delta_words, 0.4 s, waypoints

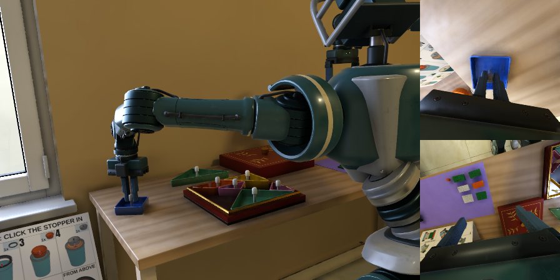R 463 84 1277, 0 100 0, -88 0 -48, 110. L -259 364 1018, 0 100 0, 96 0 -27, 14. Base. Camera 404, -1 20 98, 100 6 0

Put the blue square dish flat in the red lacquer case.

R right 0 L right 4 up 41 away 1 tipaway 0 close 14 B500500500
